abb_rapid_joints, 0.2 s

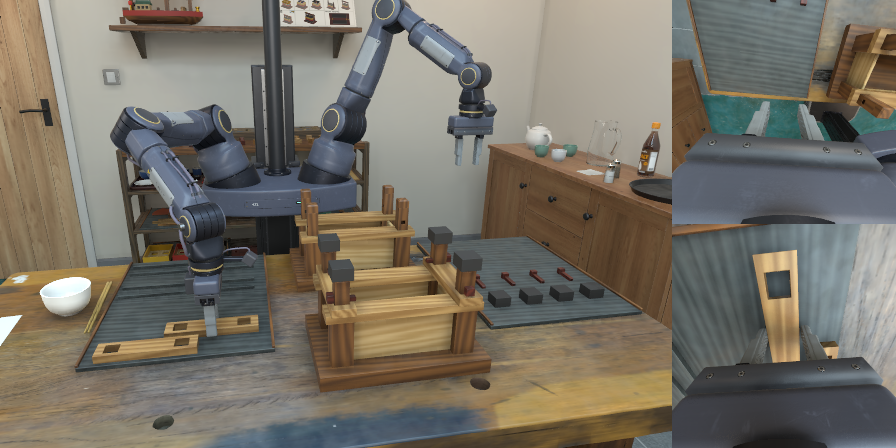R joints 19 77 36 62 -66 63 -58, 609 -180 29, 0 0 -100, 100 0 0, 48. L joints 34 5 -12 102 -15 59 -39, 296 504 282, 1 0 -100, 0 -100 0, 40. Torso joints 566. Base. Camera 1521 -78 562, -93 16 -34, 17 98 0
T_ROB_R: MoveAbsJ [19.0,76.6,36.2,62.3,-66.4,63.0,-57.6], vmax, fine, tool0;
T_ROB_R: g_MoveTo 48.4;
T_ROB_L: MoveAbsJ [33.7,5.4,-12.2,102.1,-14.6,58.6,-39.4], vmax, fine, tool0;
T_ROB_L: g_MoveTo 40.0;
Set_torso [565.9];
Set_base [0.0,0.0,0.0];

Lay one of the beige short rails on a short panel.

T_ROB_R: MoveAbsJ [19.0,76.9,36.0,62.2,-66.5,62.7,-57.6], vmax, fine, tool0;
Set_base [-0.1,0.1,0.0];
